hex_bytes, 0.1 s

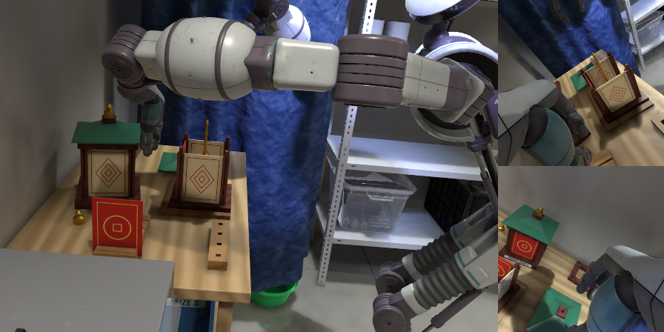R -41 279 1515, 0 100 0, -100 0 -2, 55, tips 21 20 153, 30 96 155, 6 96 155. L -191 372 1056, 1 100 1, 2 1 -100, 18, tips 21 -39 153, 29 -77 154, 5 -77 154. Base. Camera 1410, 4 35 93, 100 -10 0

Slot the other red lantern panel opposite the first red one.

8008008008008008008938008008008008008008008008007708F1864800800800DA0800800800800800800800800800800800800
